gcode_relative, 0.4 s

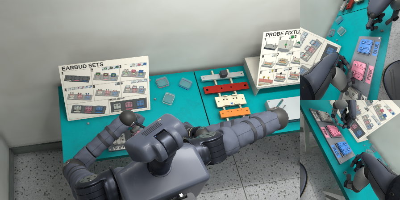R 295 -266 25, 0 0 -100, 95 30 0, 13, tips 18 27 106, 17 66 108, 7 43 74, -10 40 66, -22 39 60. L 395 -77 49, -15 17 -97, -59 78 23, 1, tips 18 -34 106, 18 -56 108, 6 -43 69, -10 -41 61, -21 -40 55. Base. Camera -299 273 1659, 44 -26 -86, -39 -92 7

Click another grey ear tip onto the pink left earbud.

T2 G91 G1 X-0.7 Y1.0 Z-12.0 A-1.0 B0.5 C0.5 S0.0
